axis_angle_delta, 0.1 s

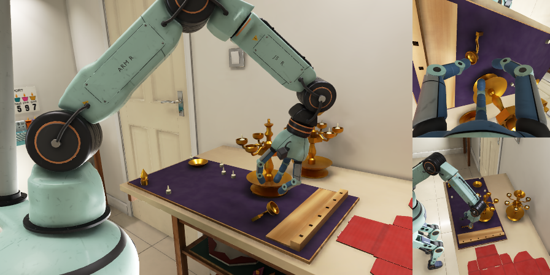R 352 -282 105, -9 36 -93, 41 86 30, 46, tips 0 -31 146, 26 16 147, -27 15 147. Base. Camera -299 -571 418, 76 60 -25, 60 -79 -6

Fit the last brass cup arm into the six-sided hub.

position: 0.0 -0.5 -0.2; rotation: 0.42 0.35 -0.84 10.2; gripper: 4.6; thumb: 0.0 0.0 0.0; index: 0.0 0.0 0.0; middle: 0.0 0.0 0.0
base: 0.0 0.0 0.0
